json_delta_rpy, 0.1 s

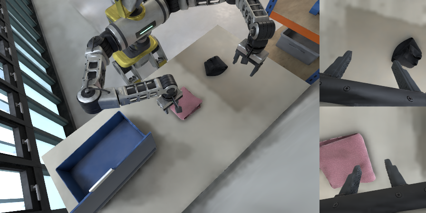R 421 -127 78, 3 -1 -100, -2 -100 1, 50. L 530 221 181, -1 0 -100, -100 -1 1, 85. Base. Camera 724 -338 883, -39 19 -90, 63 77 -11

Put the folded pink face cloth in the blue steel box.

{"right": {"position": {"x": -0.5, "y": 0.9, "z": -0.7}, "rotation": {"roll": 0.1, "pitch": 0.1, "yaw": -0.1}}}
